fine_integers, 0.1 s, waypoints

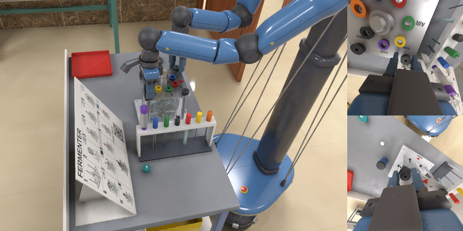R 471 -74 198, -1 0 -100, -64 77 0, 36. L 612 55 201, 0 0 -100, -6 100 0, 36. Base. Camera 778 896 959, -21 -66 -72, -97 24 7
47110,-7371,19821,10710,-29454,-7,3631,61164,5484,20060,-899,31384,-49,3624,0,0,0

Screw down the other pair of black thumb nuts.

47107,-7441,19827,21548,-22763,42,3631,61240,5186,20124,-13293,28436,-18,3624,-6,-10,1
